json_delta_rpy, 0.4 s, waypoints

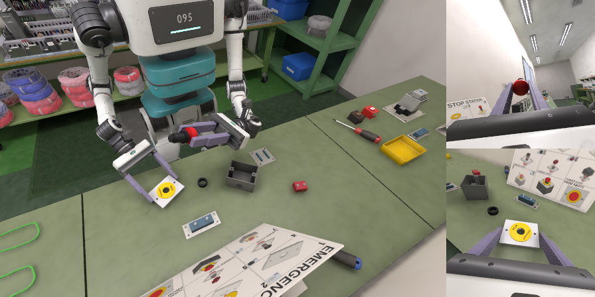R 385 -247 19, 76 30 -57, 37 -93 0, 101. L 457 -148 289, 14 -89 43, -99 -15 0, 41. Base. Camera 782 -267 638, -54 36 -76, 53 85 3

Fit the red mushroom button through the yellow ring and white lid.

{"right": {"position": {"x": 0.0, "y": 0.0, "z": 15.0}, "grip": 0.71}, "left": {"position": {"x": -0.2, "y": 0.1, "z": 0.0}, "rotation": {"roll": 0.0, "pitch": 0.1, "yaw": 0.0}, "grip": 0.23}}
